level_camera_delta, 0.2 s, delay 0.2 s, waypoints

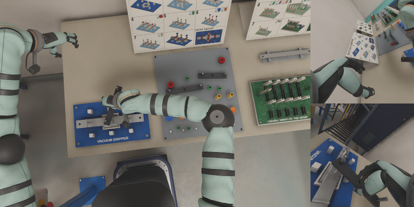R -179 948 156, 1 100 0, -95 1 30, 19, tips 13 23 104, 20 54 105, 5 54 105. L -300 746 311, 0 100 0, -79 0 -62, 50, tips 13 -8 105, 20 -71 106, 5 -71 106. Base. Camera 1042, 0 99 17, 100 0 0

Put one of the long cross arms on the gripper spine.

R423500450500466500485t502519494i499490497m500492497 L501500500500500500500t500500500i500499500m500499500
